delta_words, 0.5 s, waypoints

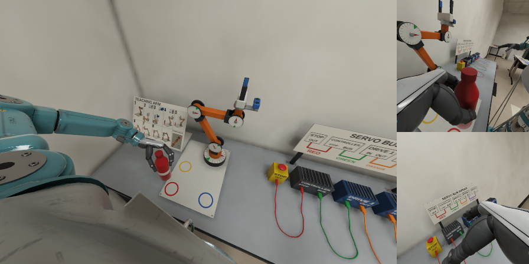R 442 413 -2, -20 49 85, 97 -4 26, 96, tips 15 -12 123, 21 106 124, 4 106 125. L -148 486 296, 33 65 -69, -89 -3 -45, 46, tips 15 -16 124, 21 -76 125, 4 -77 125. Base. Head 32 44. Camera 735, 0 70 71, 100 0 0

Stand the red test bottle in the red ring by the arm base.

R right 0 L right 65 down 8 near 25 tipaway 2 cw 1 tipleft 1 close 15t504462488i499526493m500514496 B500500500
